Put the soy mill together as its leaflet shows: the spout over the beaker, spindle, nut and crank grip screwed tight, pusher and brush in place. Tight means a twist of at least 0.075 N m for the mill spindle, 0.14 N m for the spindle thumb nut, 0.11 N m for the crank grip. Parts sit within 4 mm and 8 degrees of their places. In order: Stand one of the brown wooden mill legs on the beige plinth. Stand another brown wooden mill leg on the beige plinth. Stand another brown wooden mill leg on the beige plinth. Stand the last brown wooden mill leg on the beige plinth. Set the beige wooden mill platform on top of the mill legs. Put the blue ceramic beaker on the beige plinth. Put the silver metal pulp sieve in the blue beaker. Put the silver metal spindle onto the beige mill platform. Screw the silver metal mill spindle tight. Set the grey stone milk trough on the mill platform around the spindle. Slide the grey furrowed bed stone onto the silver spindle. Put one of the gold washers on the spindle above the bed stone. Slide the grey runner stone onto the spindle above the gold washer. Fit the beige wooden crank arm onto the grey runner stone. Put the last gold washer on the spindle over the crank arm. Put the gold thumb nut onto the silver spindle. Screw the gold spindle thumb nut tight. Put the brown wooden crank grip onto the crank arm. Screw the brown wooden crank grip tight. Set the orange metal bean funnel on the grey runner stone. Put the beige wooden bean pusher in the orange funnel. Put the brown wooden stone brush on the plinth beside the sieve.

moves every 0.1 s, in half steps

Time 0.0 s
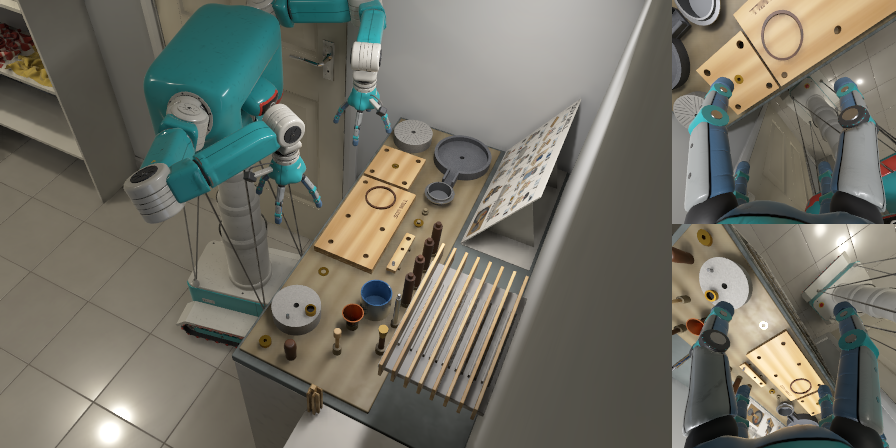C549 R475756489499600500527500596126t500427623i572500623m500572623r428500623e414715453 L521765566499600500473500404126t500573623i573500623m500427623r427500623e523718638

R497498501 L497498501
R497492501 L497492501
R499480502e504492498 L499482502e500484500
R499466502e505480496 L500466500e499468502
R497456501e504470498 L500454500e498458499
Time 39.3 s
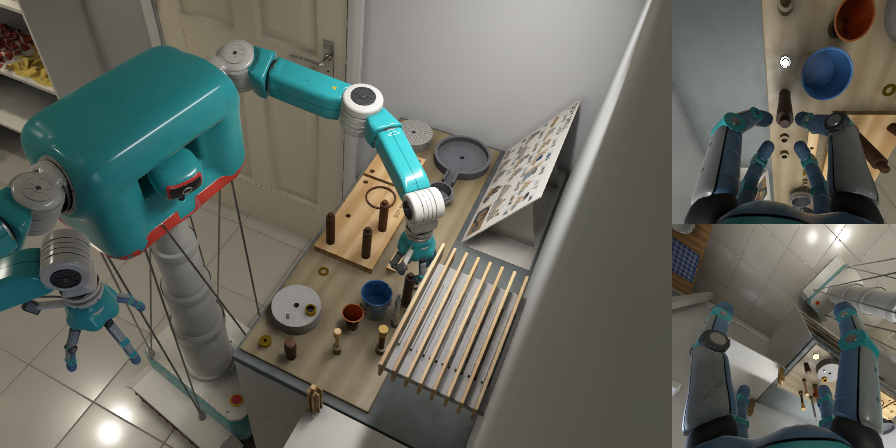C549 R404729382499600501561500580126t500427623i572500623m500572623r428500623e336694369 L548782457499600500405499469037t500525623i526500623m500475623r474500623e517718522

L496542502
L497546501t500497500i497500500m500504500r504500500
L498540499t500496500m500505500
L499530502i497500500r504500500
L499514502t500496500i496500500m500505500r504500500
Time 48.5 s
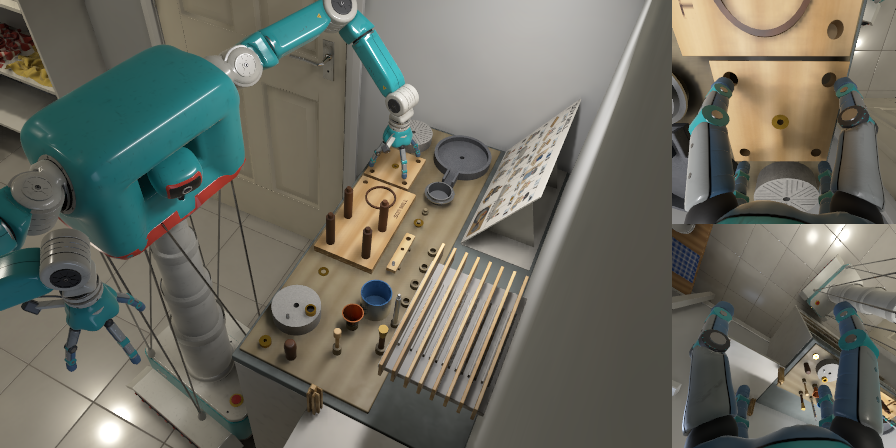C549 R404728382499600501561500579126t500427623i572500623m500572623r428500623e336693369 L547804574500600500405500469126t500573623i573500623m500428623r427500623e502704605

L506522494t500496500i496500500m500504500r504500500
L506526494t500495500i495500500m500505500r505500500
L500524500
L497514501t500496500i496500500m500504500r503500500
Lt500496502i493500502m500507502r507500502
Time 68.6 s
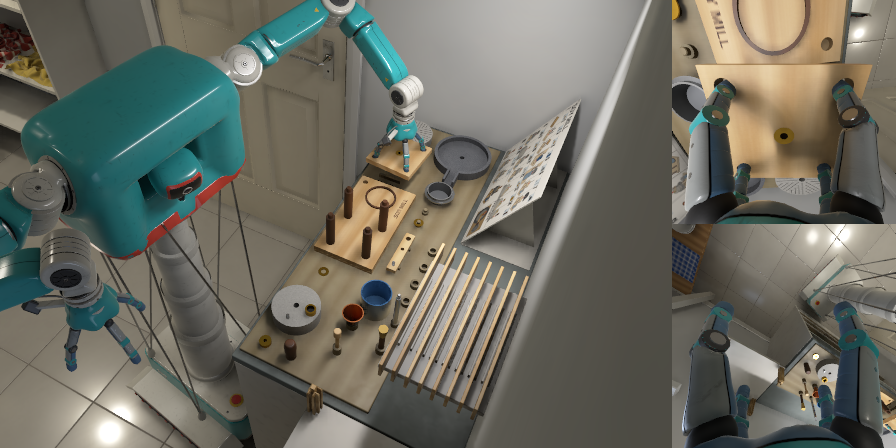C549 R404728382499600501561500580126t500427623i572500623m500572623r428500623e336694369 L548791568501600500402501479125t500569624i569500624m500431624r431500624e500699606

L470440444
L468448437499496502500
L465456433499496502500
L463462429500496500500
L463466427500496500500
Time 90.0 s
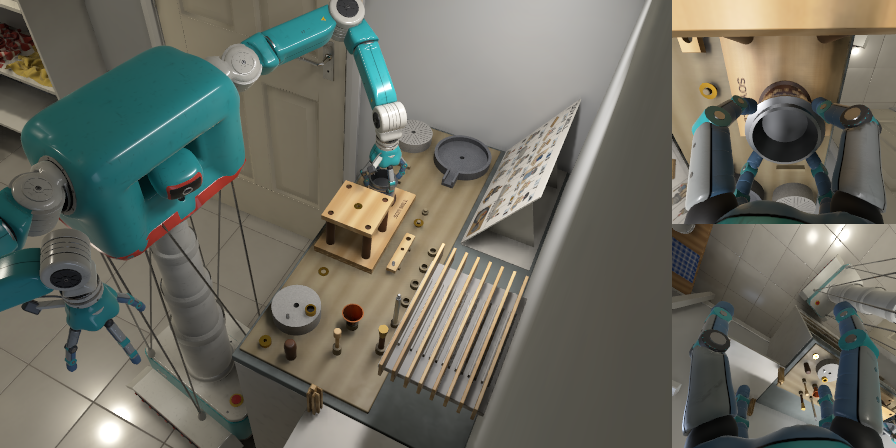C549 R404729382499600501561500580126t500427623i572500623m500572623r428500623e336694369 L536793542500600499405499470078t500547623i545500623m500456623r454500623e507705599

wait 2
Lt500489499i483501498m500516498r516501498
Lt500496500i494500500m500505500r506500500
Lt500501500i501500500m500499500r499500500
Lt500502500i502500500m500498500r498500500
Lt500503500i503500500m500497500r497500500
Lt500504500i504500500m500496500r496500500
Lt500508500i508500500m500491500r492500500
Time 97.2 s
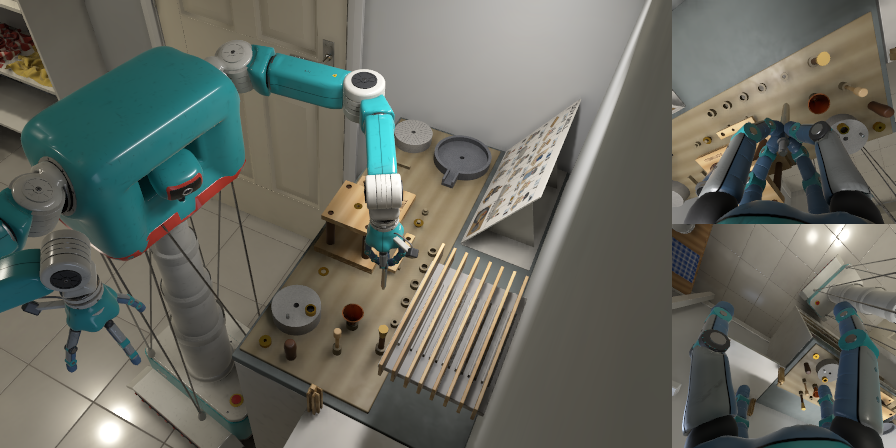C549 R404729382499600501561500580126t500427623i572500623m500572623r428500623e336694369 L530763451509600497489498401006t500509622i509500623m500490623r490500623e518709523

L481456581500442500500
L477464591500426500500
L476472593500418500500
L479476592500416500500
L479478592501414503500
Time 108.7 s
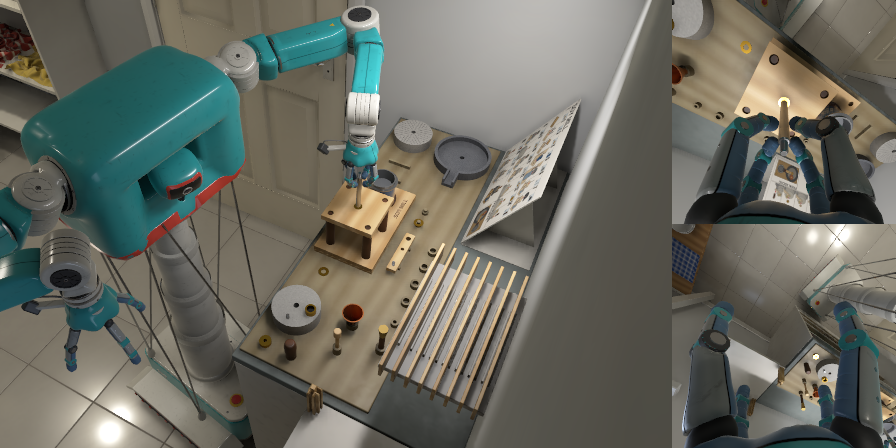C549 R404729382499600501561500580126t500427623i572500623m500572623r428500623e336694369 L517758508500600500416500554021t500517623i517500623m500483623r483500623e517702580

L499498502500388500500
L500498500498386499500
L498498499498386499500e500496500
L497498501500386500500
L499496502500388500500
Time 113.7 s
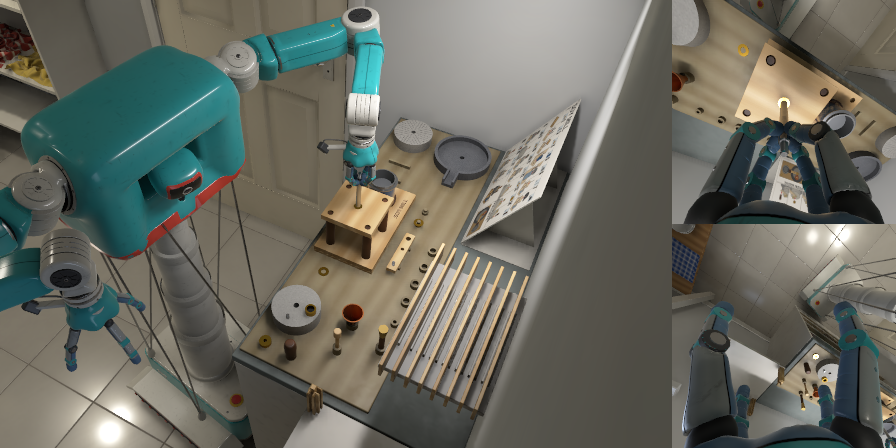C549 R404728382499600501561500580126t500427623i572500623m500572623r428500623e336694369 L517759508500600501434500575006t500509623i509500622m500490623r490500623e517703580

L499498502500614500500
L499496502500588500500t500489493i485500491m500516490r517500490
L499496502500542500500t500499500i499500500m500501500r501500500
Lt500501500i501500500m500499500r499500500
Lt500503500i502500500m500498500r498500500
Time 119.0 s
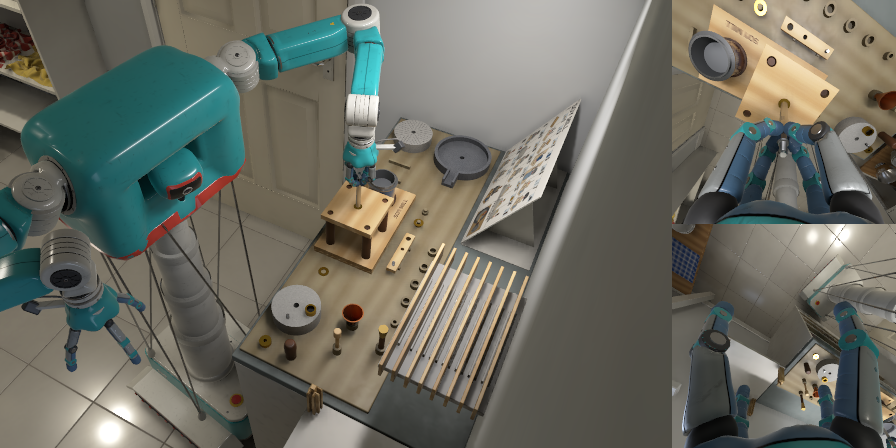C549 R404729382499600501561500580126t500427623i572500623m500572623r428500623e336694369 L517759507501600501565500424006t500509622i509500623m500489623r490500622e517701579

L497496501500614500500
L497496501500614500500e499498502
L499496502500612500500
L499496502502612501500
L497496501502614501500
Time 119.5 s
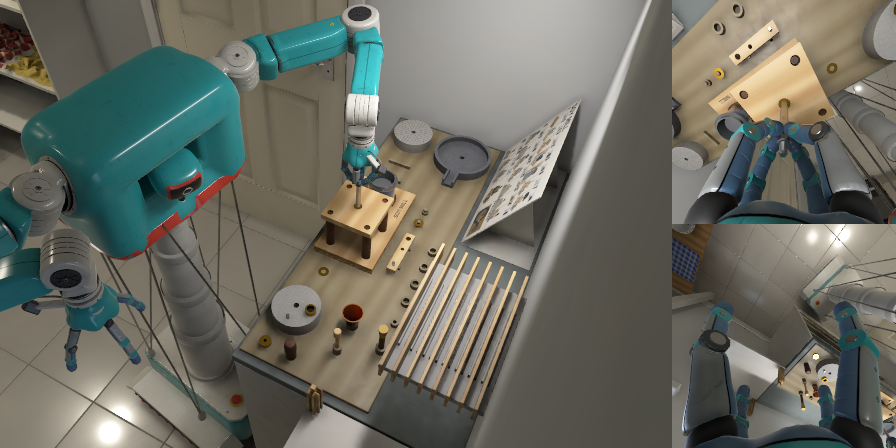C549 R404729382499600501561500580126t500427623i572500623m500572623r428500623e336694369 L517759507501600501464501407006t500509622i509500623m500489623r490500622e517701579

L497496501500614500500
L499496502500612500500e499498502
L499496502502612501500
L499496502502614501500
L497498501502614501500
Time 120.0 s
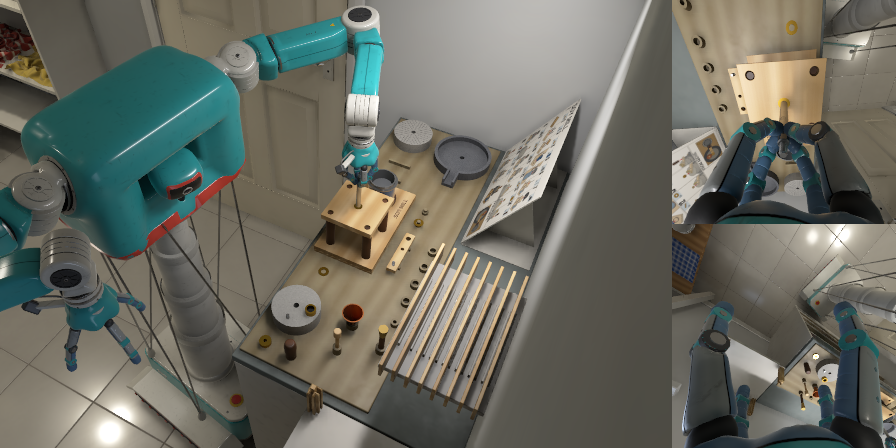C549 R404729382499600501561500580126t500427623i572500623m500572623r428500623e336694369 L517759508501600500401501488006t500509622i509500623m500489623r490500622e517702579

L499496502500612500500
L499496502500612500500e499498502
L498496503502614501500
L499496502502614501500
L500496500502614501500
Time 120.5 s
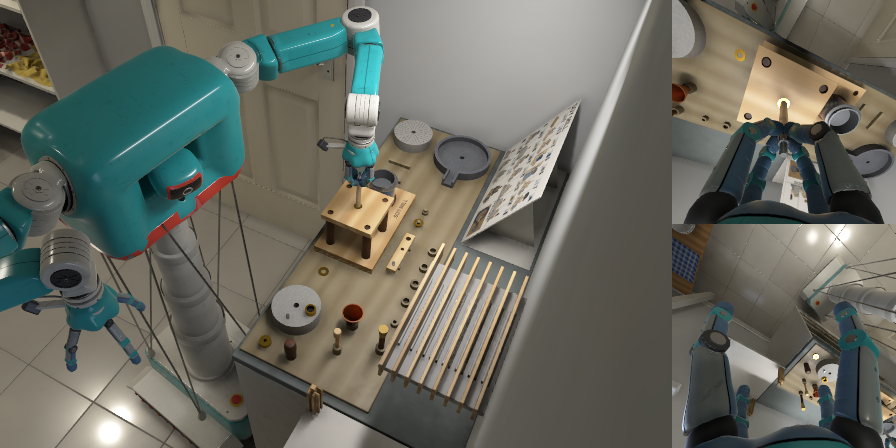C549 R404729382499600501561500580126t500427623i572500623m500572623r428500623e336694369 L517759508501600500442500582006t500509622i509500622m500489623r490500622e517703580

L499496502502588501500t500490494i484499490m500518490r516499491
L499496502500542500500t500499500i499500500m500501500r501500500
Lt500501500i501500500m500499500r499500500
Lt500502500i502500500m500497500r498500500
Lt500503499i503500499m500497499r497500499
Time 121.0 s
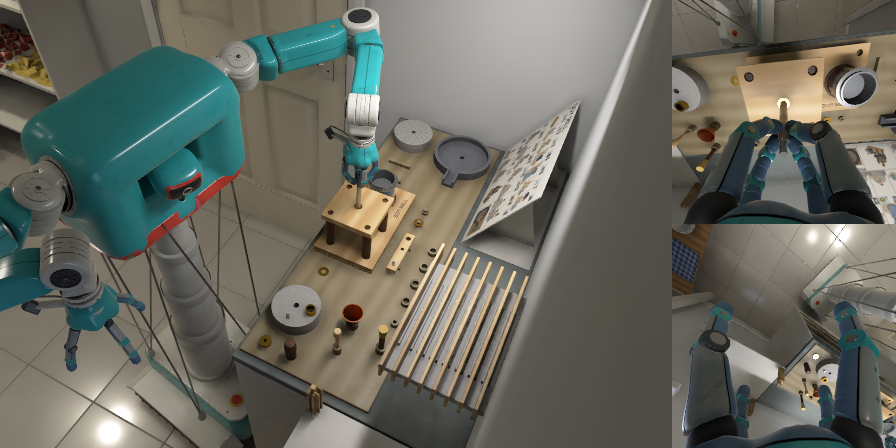C549 R404729382499600501561500580126t500427623i572500623m500572623r428500623e336694369 L517759508500600500479500598011t500511623i512500623m500487624r488500623e517703580

Lt500505499i505500499m500495499r495500499
Lt500505500i505500500r495500500
Lm500497500r497500501
Lm500499500
hold
hold
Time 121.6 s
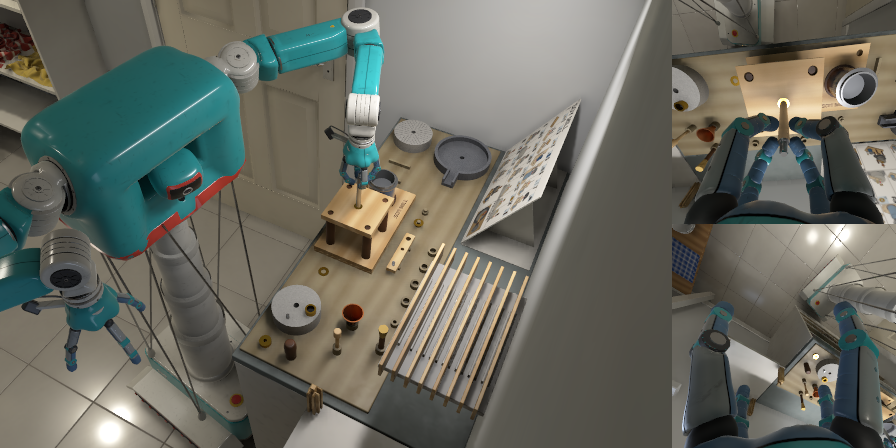C549 R404729382499600501561500580126t500427623i572500623m500572623r428500623e336694369 L517759508500600501479500598021t500517623i517500623m500483623r483500623e517703580

L497496501500452500500
L497496501500404500500e500492500
L499498502498390499500
L499498502498388499500
L497498501500388500500
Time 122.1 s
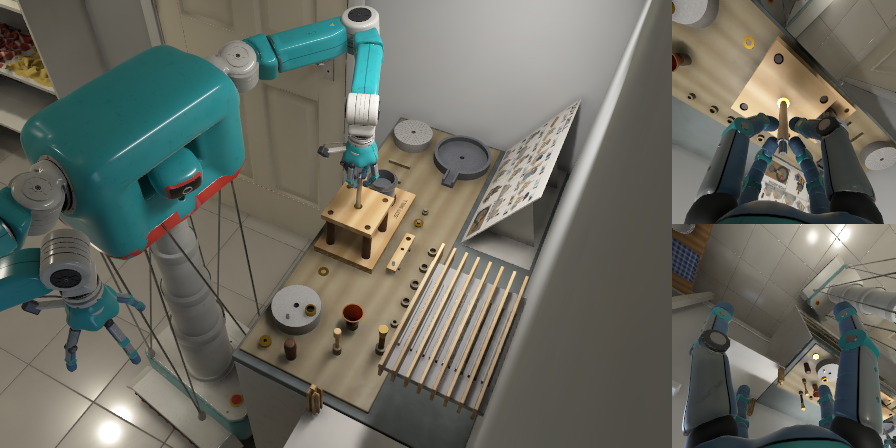C549 R404729382499600501561500580126t500427623i572500623m500572623r428500623e336694369 L517759508500600500411500545021t500517623i517500623m500483623r483500623e517702580

L498498499500388500500
L500498500498388499500
L500498500498386499500e499492502
L499498502498386499500
L497496501498388499500
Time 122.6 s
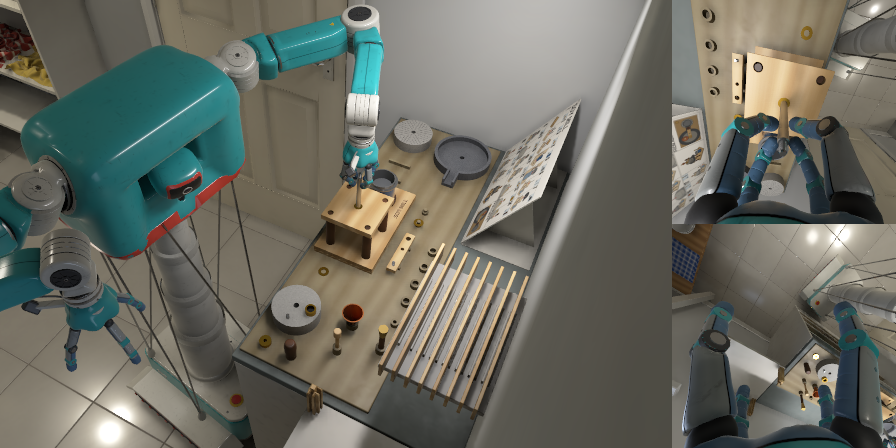C549 R404729382499600501561500580126t500427623i572500623m500572623r428500623e336694369 L517759508501600500418501443021t500517623i517500623m500483623r483500623e517702580

L498498499498388499500
L500498500500388500500
L499498502500388500500
L499496502498388499500e498490499
L500496500498388499500
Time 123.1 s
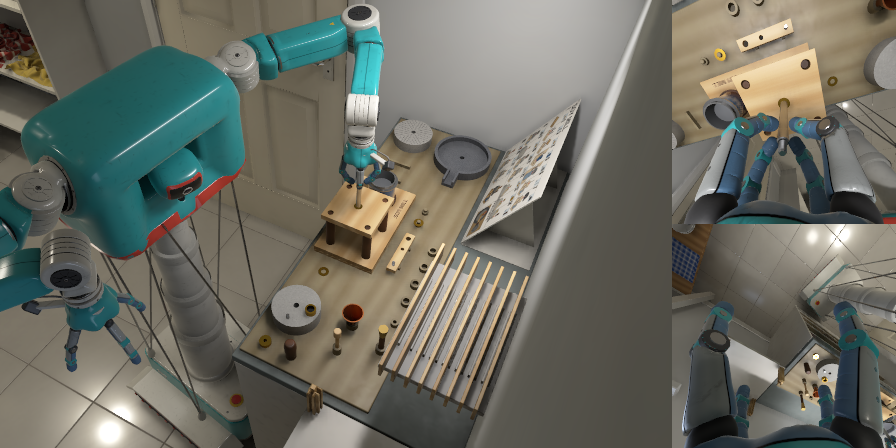C549 R404729382499600501561500580126t500427623i572500623m500572623r428500623e336694369 L517759508501600500510500401021t500517623i517500623m500483623r483500623e517701579

L500496500498388499500
L499498502498386499500
L499500502500386500500
L499498502500388500500
L499498502498388499500
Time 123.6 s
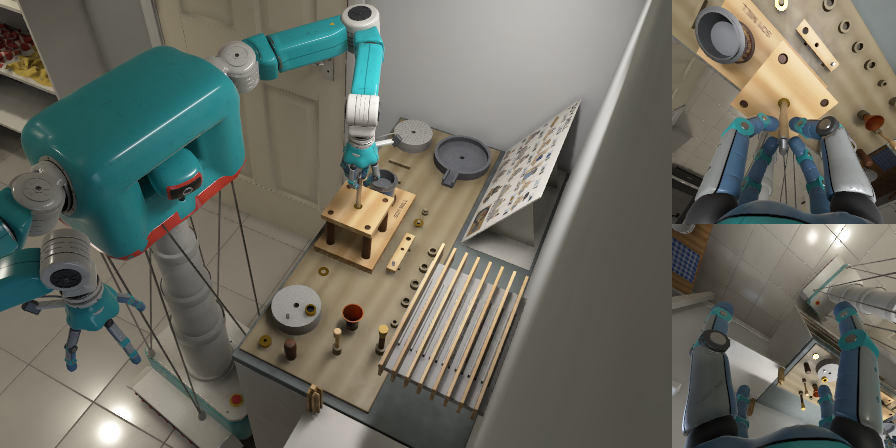C549 R404729382499600501561500580126t500427623i572500623m500572623r428500623e336694369 L517759508501600501592499462021t500517623i517500623m500483623r483500623e517701579

L499498502498388499500e499492502
L499496502500388500500t500497500i496500500m500504500r504500500
L499496502500388500500t500496500m500505500r505500500
L499498502498396499500t500496500i495500500r505500500
L499498502498434499500t500496500i495500500m500505500r506500500
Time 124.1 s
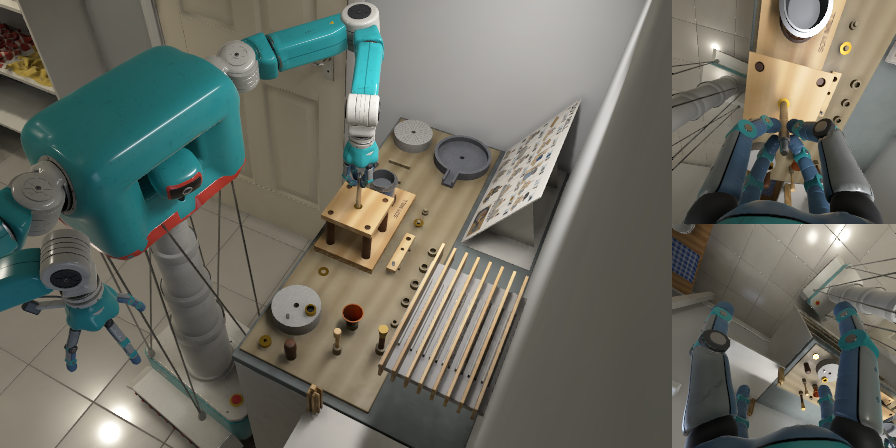C549 R404729382499600501561500580126t500427623i572500623m500572623r428500623e336694369 L517759508501600501582499557013t500513623i513500623m500487623r487500623e517700579

L499498502500476500500t500496500i495500500m500505500r506500500
Lt500496500i495500500m500505500r502500499
Lt500497498i494500497m500506497r507500496
Lt500489493i482500489m500518489r519500488
Lt500485490i477500484m500523484r525500484
Li479500485m500522485
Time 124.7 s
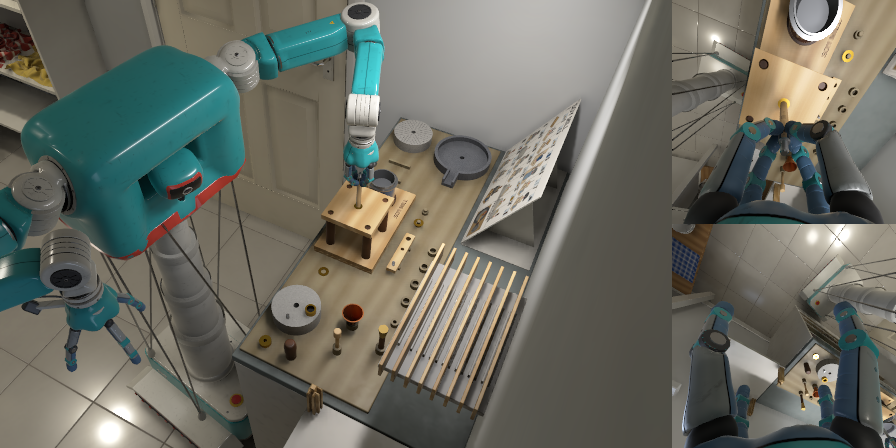C549 R404729382499600501561500580126t500427623i572500623m500572623r428500623e336694369 L517759508501600501580499561007t500510622i510500623m500490623r490500623e517700579

Lr523500485
L499498502500526500500t500487492m500521486
L500498500500572500500
L500498500500602500500
L498498499502610501500t500486491i478500485m500522485r524500484e501498498
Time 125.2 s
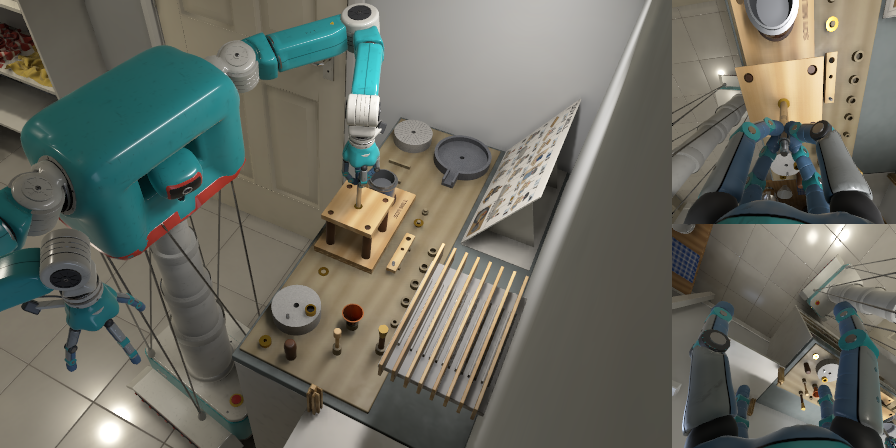C549 R404728382499600501561500580126t500427623i572500623m500572623r428500623e336694369 L518759508501600501600499508007t500510622i510500622m500490623r490500623e517701579

L498498499502612501500t500484489i475500482m500525482r526500481
L498498499500614500500t500482488i473500480m500527479r529500479
L499498502500614500500t500481487i472500478m500529477r530500477
L499496502500612500500
L498496499500612500500m500528478
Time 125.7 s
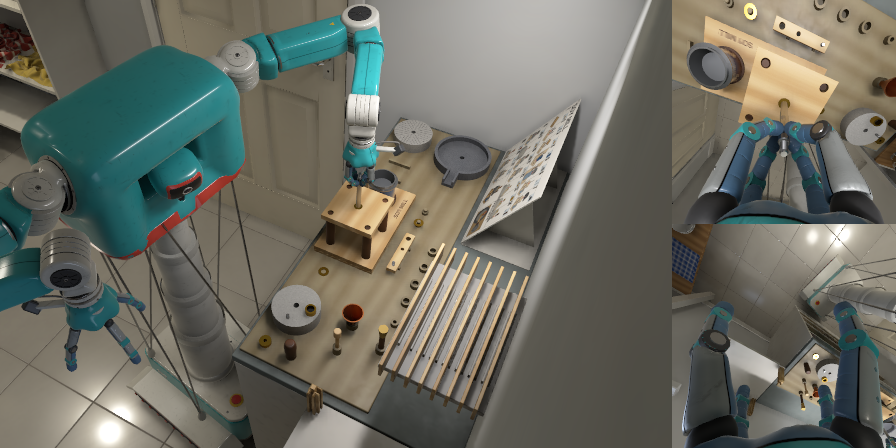C549 R404729382499600501561500580126t500427623i572500623m500572623r428500623e336694369 L517759508501600500555500416006t500510622i510500622m500490623r490500623e517701579

L498498499500612500500e500500500
L497498501500614500500
L497498501501614498500
L499498502503612499500
L499498502502612501500
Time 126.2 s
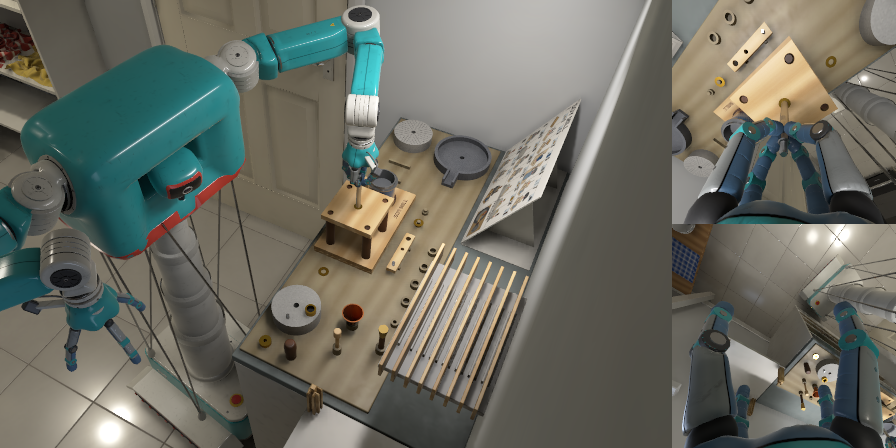C549 R404729382499600501561500580126t500427623i572500623m500572623r428500623e336693369 L517759508501600501453501412006t500510622i510500622m500490623r490500623e518702579

L497496501502612501500e499496504
L497496501500612500500
L497498501500614500500
L499498502502614501500
L499498502502612501500
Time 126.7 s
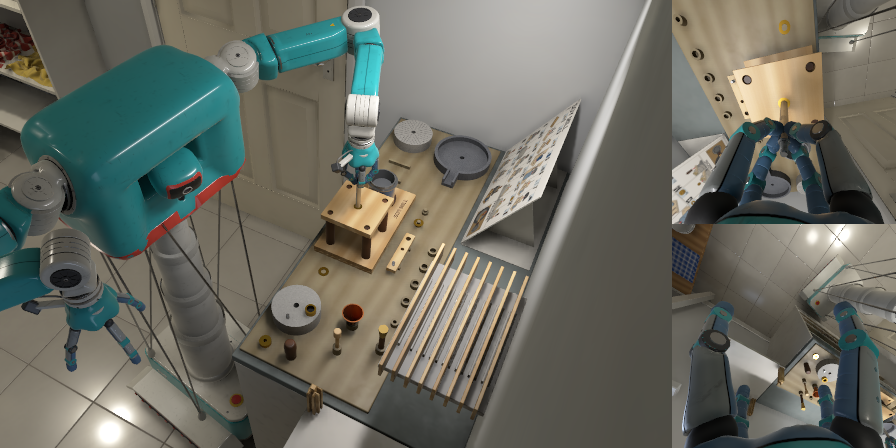C549 R404728382499600501561500580126t500427623i572500623m500572623r428500623e336694369 L517759508501600500400501500006t500510622i510500622m500490623r490500623e517702579

L499498502502612501500
L499498502500614500500
L499496502500612500500e499496502
L499496502502612501500
L499498502502614501500
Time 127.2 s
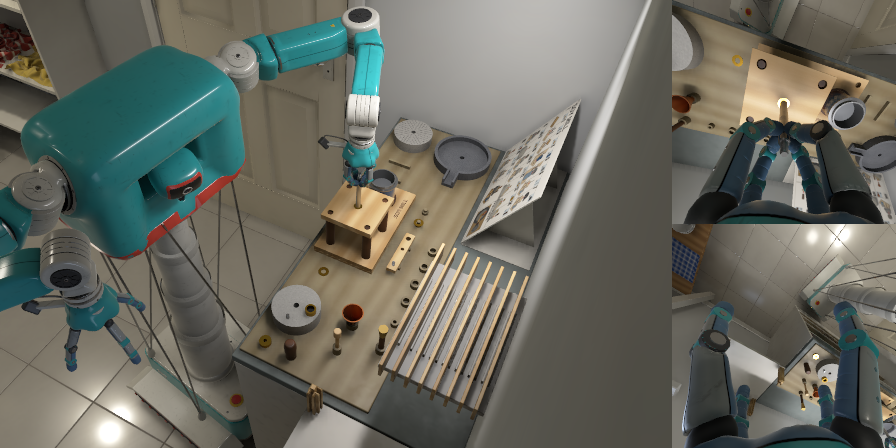C549 R404729382499600501561500580126t500427623i572500623m500572623r428500623e336694369 L517759508500600501452499588006t500510622i510500622m500490623r490500623e517703579

L499498502500588500500t500490494i484500490m500516490r516500490
L499496502500542500500t500501500i499500500m500501500r501500500
Lt500502500i501500500m500499500r499500500
Lt500503500i503500500m500498500r498500500
Lt500503499i503500499m500497499r497500499
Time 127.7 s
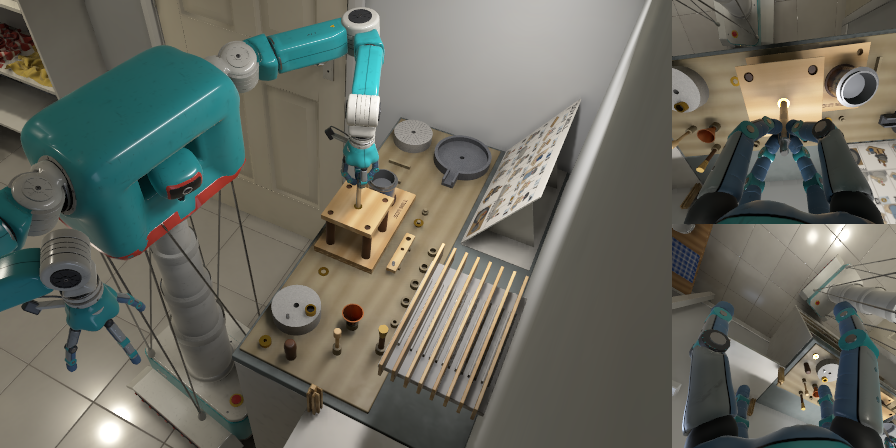C549 R404729382499600501561500580126t500427623i572500623m500572623r428500623e336694369 L517759508500600501480499598012t500513622i512500623m500488623r488500623e518703580

Lt500504500i505500499m500495499r495500499
Li505500500m500495500r495500500
Lt500503501
Li502500501
hold
hold
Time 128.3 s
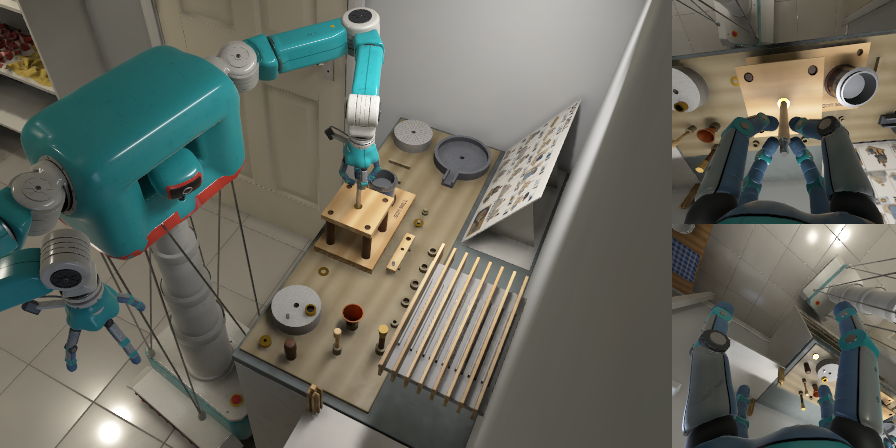C549 R404729382499600501561500580126t500427623i572500623m500572623r428500623e336694369 L517759508500600501480499598021t500517623i517500623m500483623r483500623e518703579

L499496502500454500500
L497496501500410500500
L497498501498396499500e499496502
L500498500498396499500
L500498500498394499500
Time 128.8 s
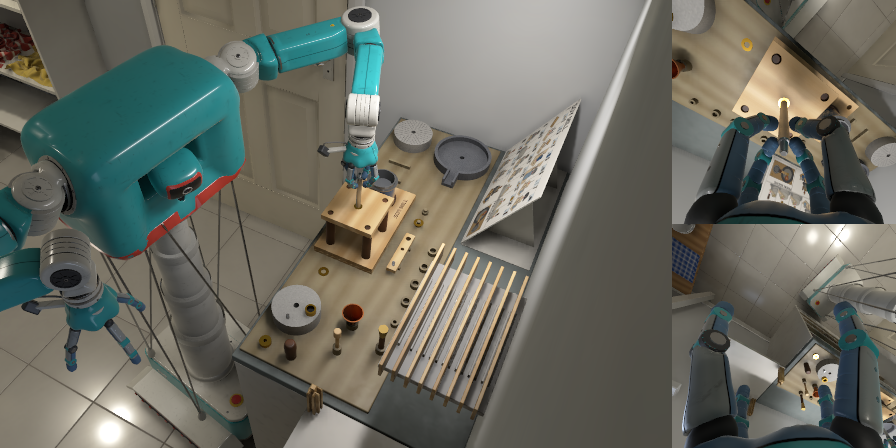C549 R404729382499600501561500580126t500427623i572500623m500572623r428500623e336694369 L517759508500600500414500551021t500517623i517500623m500483623r483500623e517703580

L497498501500394500500
L497498501500394500500e500494500
L500498500498394499500
L499498502498394499500
L499498502500394500500
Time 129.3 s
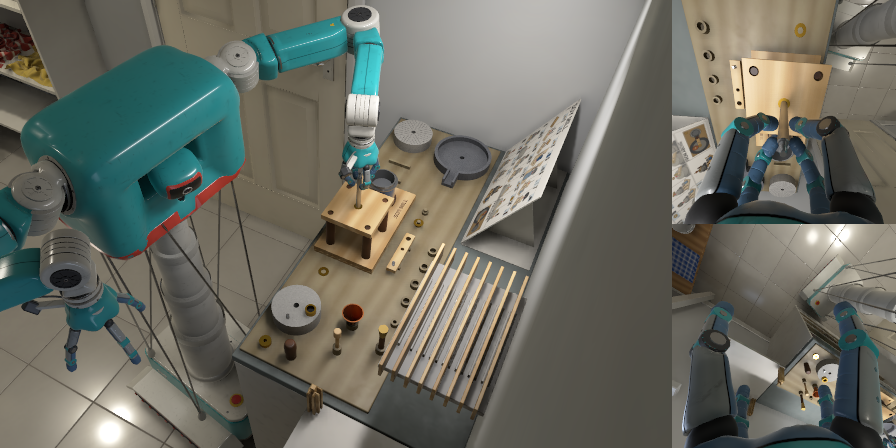C549 R404729382499600501561500580126t500427623i572500623m500572623r428500623e336694369 L517759508501600500411501454021t500517623i517500623m500483623r483500623e517702580

L499496502500394500500
L500496500498396499500e499492502
L500498500498396499500
L499498502498394499500
L499498502500394500500
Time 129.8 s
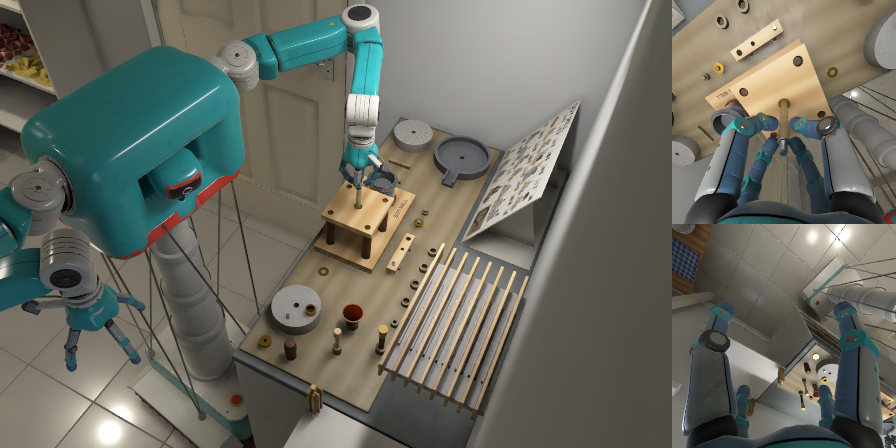C549 R404729382499600501561500580126t500427623i572500623m500572623r428500623e336694369 L517759508501600500492500400021t500517623i517500623m500483623r483500623e517701580

L499498502500394500500
L498498499498394499500
L499496502498394499500e499494494
L499496502500394500500
L499498502500394500500
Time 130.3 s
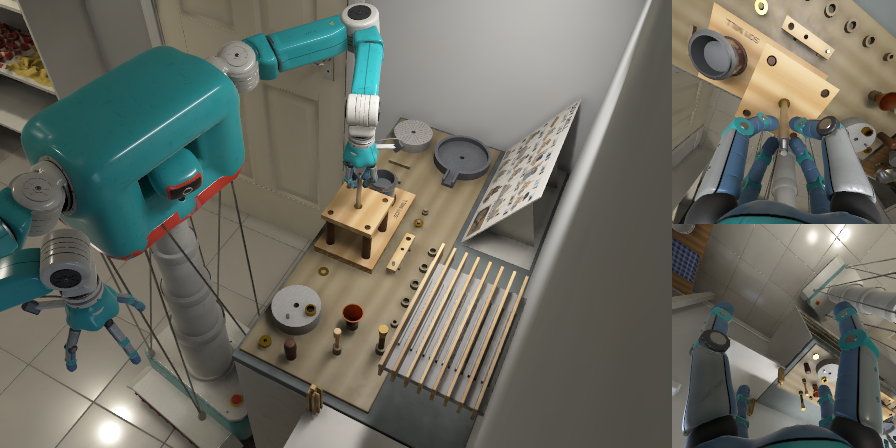C549 R404729382499600501561500580126t500427623i572500623m500572623r428500623e336694369 L517759508501600501580500440021t500517623i517500623m500483623r483500623e517700579

L499498502498394499500
L499498502498396499500
L499498502500396500500
L499498502500394500500t500497500i496500500m500504500r504500500e500492493
L498496499500394500500t500496500i495500500r505500500
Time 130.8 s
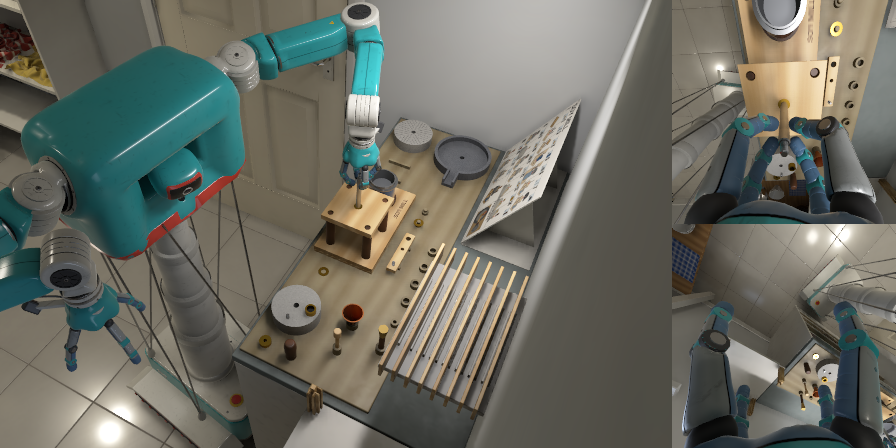C549 R404729382499600501561500580126t500427623i572500623m500572623r428500623e336694369 L517759508501600501594499535019t500516623i516500623m500484623r484500623e517700579

L497496501498402499500i495500500m500505500r505500500
L499498502500438500500t500496500i495500500m500505500r505500500
L499498502500478500500t500496501i495500500m500505500r505500500
Lt500496501i495500500m500505500r506500500
L499498502t500500499i498500499m500502499r503500499
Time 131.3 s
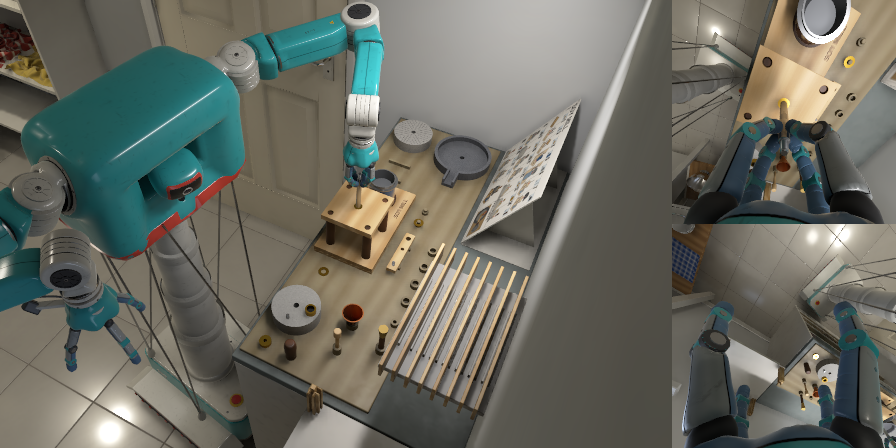C549 R404729382499600501561500580126t500427623i572500623m500572623r428500623e336694369 L517759508501600501574499567010t500511624i511500624m500488624r488500625e517699579

Lt500492494i486500491m500514492r514500491
Lt500484489i475500482m500524483r525500482
Lt500479485i470500476m500530476r531500475
Lt500481487m500529478r530500477
L500498500500526500500i471500478m500528478
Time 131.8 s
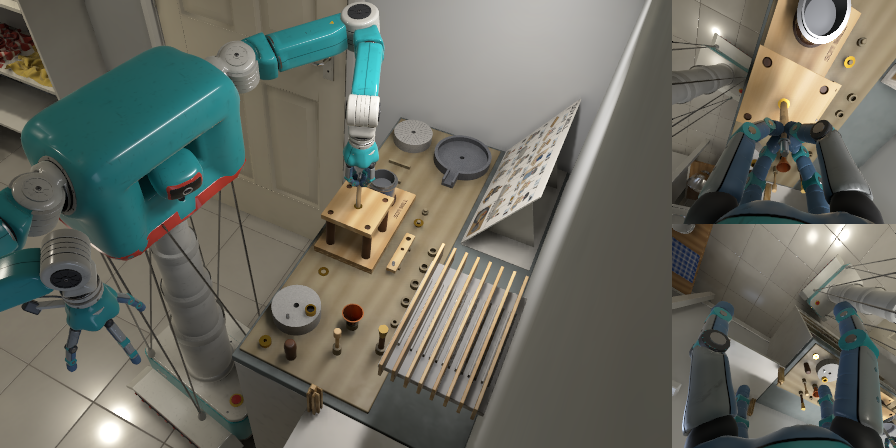C549 R404729382499600501561500580126t500427623i572500623m500572623r428500623e336694369 L517760508501600501576499565006t500510622i509500622m500490622r490500623e517700579

L500498500500574500500i472500478
L499500502500606500500
L499502502502616501500
L500502500503618499500e502500494
L498504499500618500500
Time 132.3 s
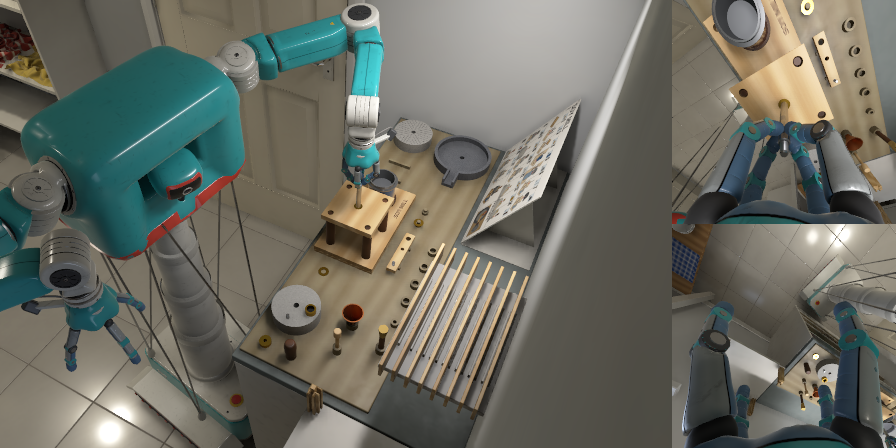C549 R404729382499600501561500580126t500427623i572500623m500572623r428500623e336694369 L517760508501600501595499470006t500510622i509500622m500490622r490500623e517700579

L500504500500616500500
L500504500502616501500
L498504499502618501500
L498504499502618501500
L499504502500618500500e499498502
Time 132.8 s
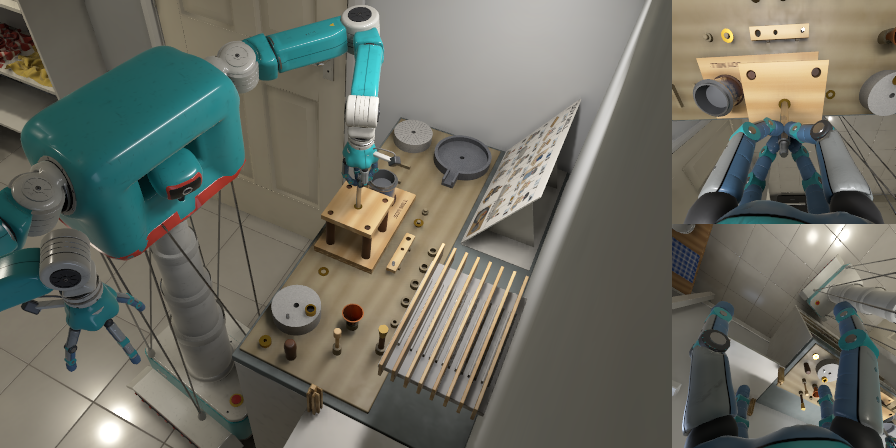C549 R404728382499600501561500580126t500427623i572500623m500572623r428500623e336694369 L517760508501600501515500401006t500510621i509500622m500490622r490500623e517702579

L499504502500618500500
L498504499502616501500
L498504499502616501500
L497504501502618501500
L497504501502618501500
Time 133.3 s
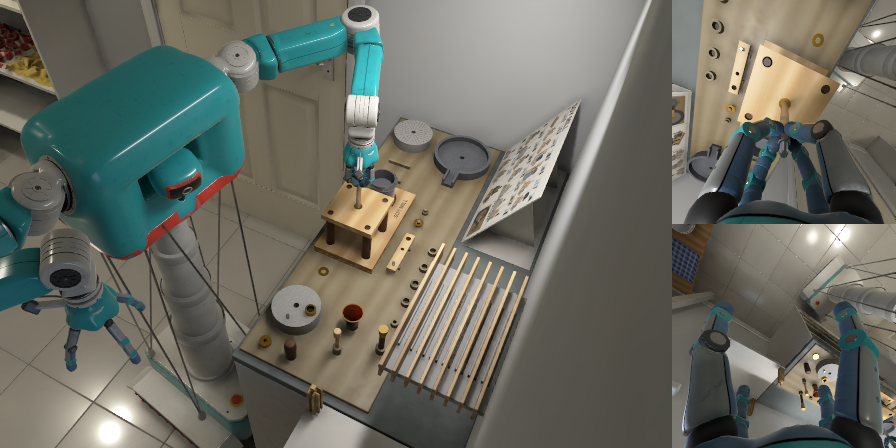C549 R404729382499600501561500580126t500427623i572500623m500572623r428500623e336694369 L517760508501600500418501443006t500510621i509500622m500490622r490500623e517702579

L497504501502618501500
L497504501502618501500e500498500
L497504501502606501500
L497504501502590501500
L499504502501572503500
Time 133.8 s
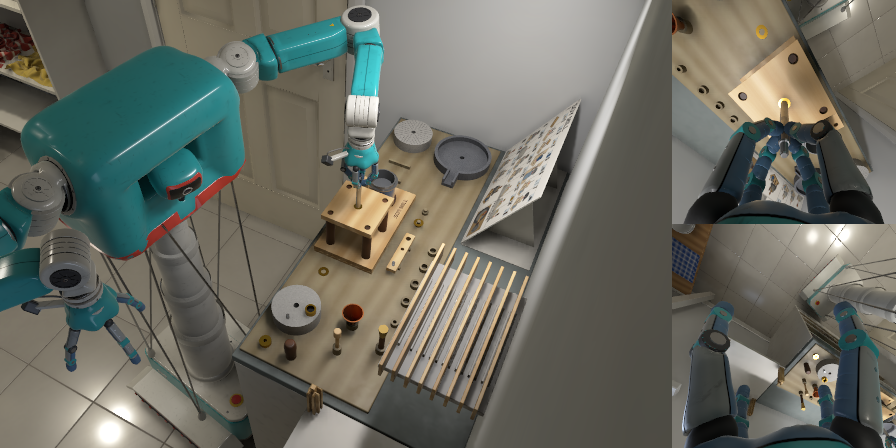C549 R404729382499600501561500579126t500427623i572500623m500572623r428500623e336694369 L517760508501600500407501536006t500510621i509500622m500490622r490500623e517702579

L499504502501556503500
L499504502500544500500
L497504501500534500500
L498504503502526501500
L499504502502522501500
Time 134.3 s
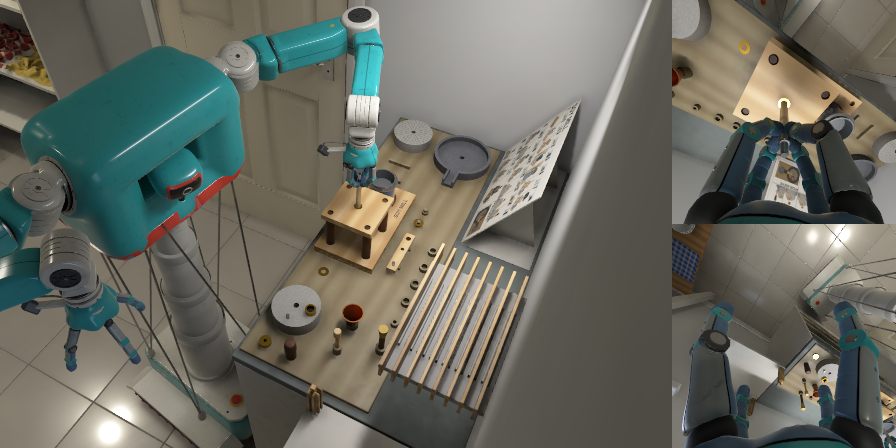C549 R404729382499600501561500580126t500427623i572500623m500572623r428500623e336694369 L517760508500600500425500566006t500510621i509500622m500490622r490500623e517703580

L497504501500516500500
hold
hold
L500498500500500500500
hold
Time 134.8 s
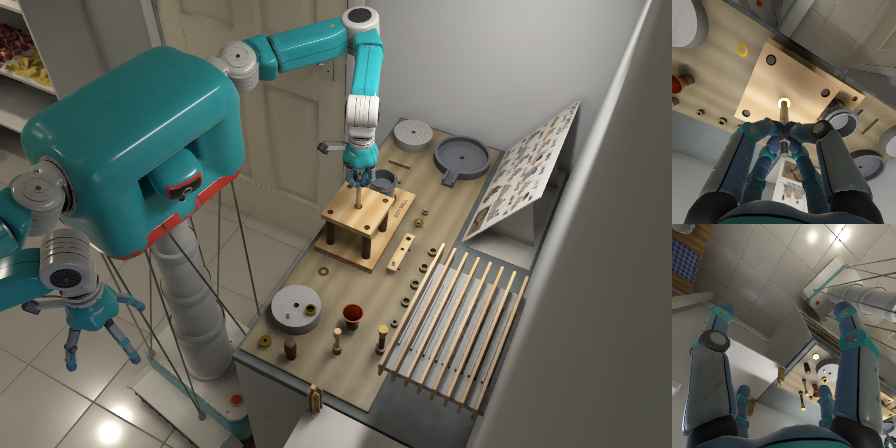C549 R404729382499600501561500580126t500427623i572500623m500572623r428500623e336694369 L517760507501600500428501569006t500510622i509500622m500490622r490500623e517703580

hold
hold
L499498502
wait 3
Lt500483489i473500480m500527480r529500478
L499500502t500491495i486500492m500514492r515500491
L497504501t500501500i499500500m500500501r500500501
L496504502t500502500i501500500m500499500r499500500
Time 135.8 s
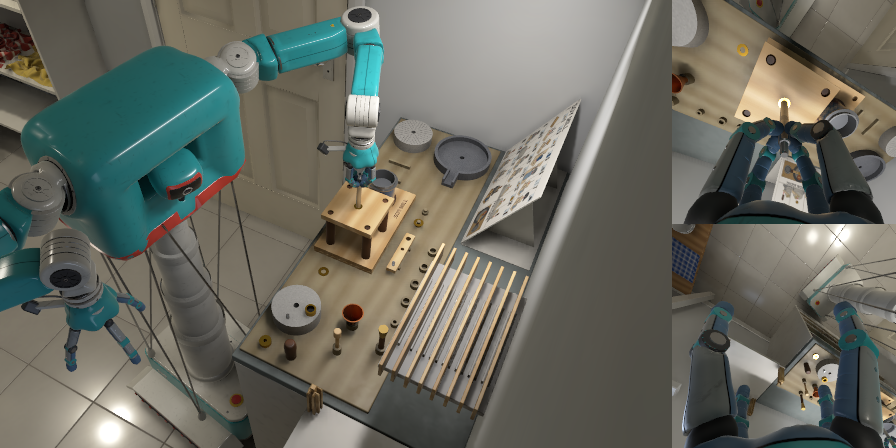C549 R404728382499600501561500580126t500427623i572500623m500572623r428500623e336694369 L517760507501600500428501569008t500511622i510500623m500490623r489500623e517703580

L498504503502500501500t500503500i503500500m500497500r498500500
L499504502t500503500i504500500m500497499r497500499
Lt500503500i504500499m500497499r497500499
Lt500501500i503500500m500497500r497500500
Lt500501500i503500500m500497500r496500500
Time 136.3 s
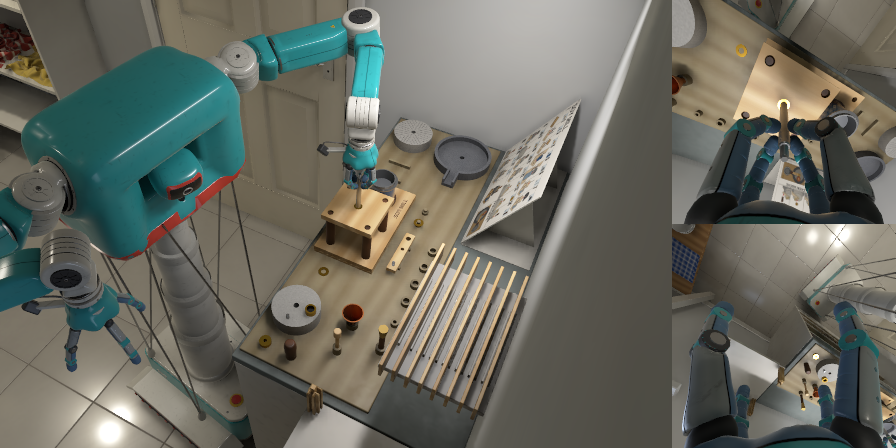C549 R404729382499600501561500580126t500427623i572500623m500572623r428500623e336694369 L517761508500600501428500569016t500515622i514500622m500486622r485500623e518703579

Lt500502501i503500501m500497501
Lt500503501
hold
Li501500500m500499500
L499484502i501500500m500499500
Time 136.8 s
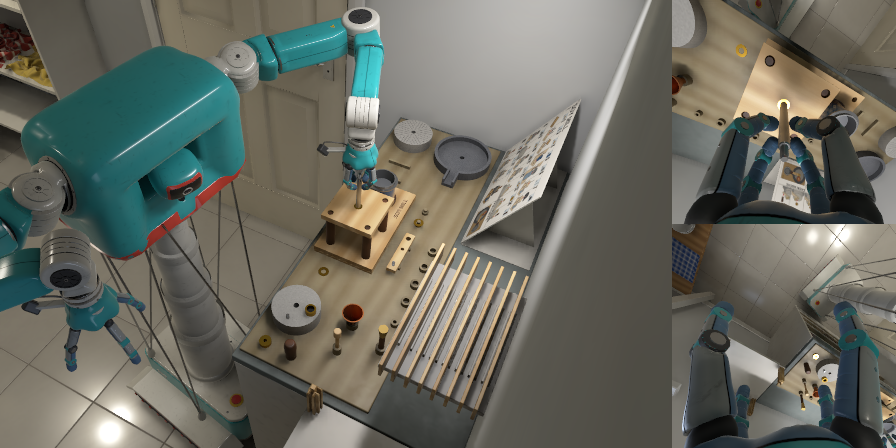C549 R404729382499600501561500580126t500427623i572500623m500572623r428500623e336694369 L517761508500600501428500569021t500518623i517500623m500483623r482500623e518703579

L499468502
L500450500
L501438503500496500500t500501500i501500500m500499500r499500500
L513446513498490499500t500510500i510500500m500490500r490500500
L528466526498486499500t500518500i518500500m500482500r482500500
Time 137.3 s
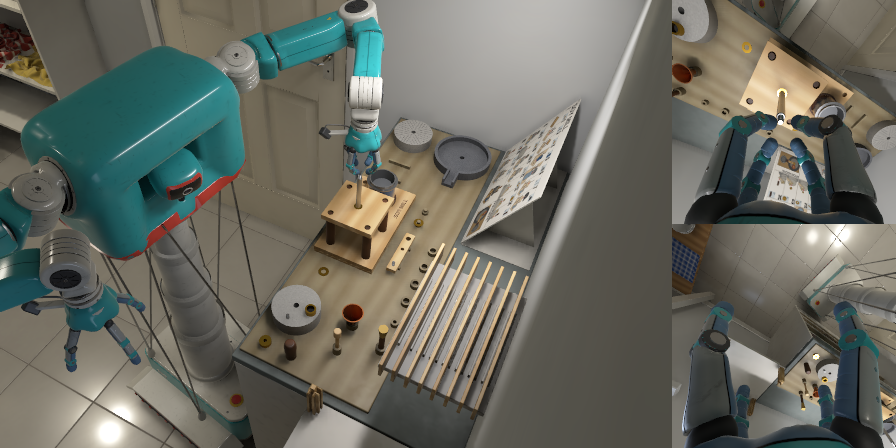C549 R404729382499600501561500580126t500427623i572500623m500572623r428500623e336694369 L519748510501600500424501566031t500523623i522500623m500478623r478500623e516698581

L543490543498478499500t500524500i525500500m500475500r475500500
L559510556498466499500t500518500
L567524565498458496500
L569534566499452494500
L567538565499446494500
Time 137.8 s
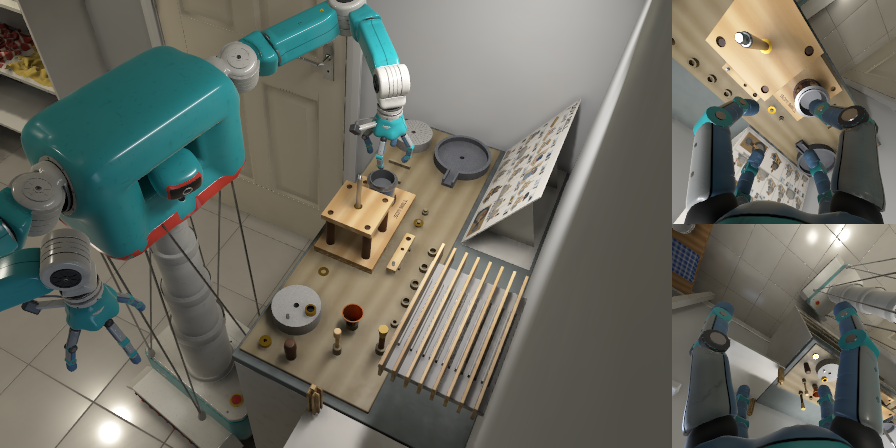C549 R404728382499600501561500580126t500427623i572500623m500572623r428500623e336694369 L536753525504600499406504533074t500544623i544500623m500456623r456500623e510697593

L567540565499444494500
L566540566499442494500
L568538567500438493500
L567538565500438493500
L569538563500438493500e503508499
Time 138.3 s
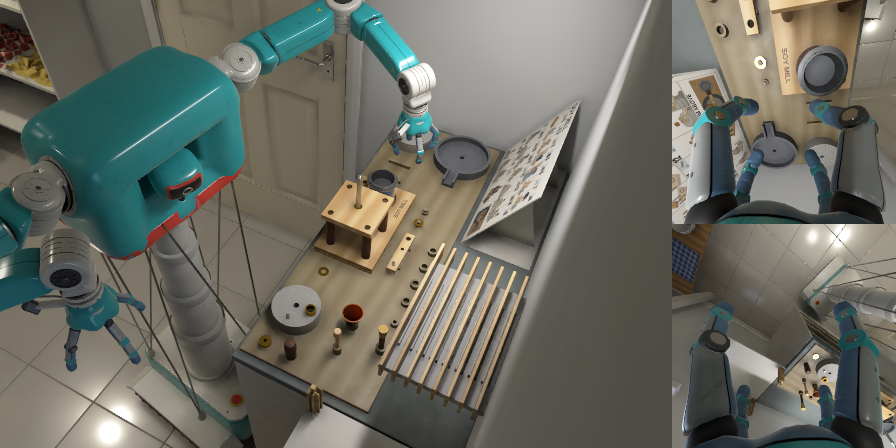C549 R404728382499600501561500580126t500427623i572500623m500572623r428500623e336694369 L556765544509600502403509476075t500544623i544500623m500456623r456500623e507698598

L567540562502438494500e506512494
L566542564503440492500e508516491
L564546562504444493500e516528484
L562550559503446495500e520534477
L558560554503450495500
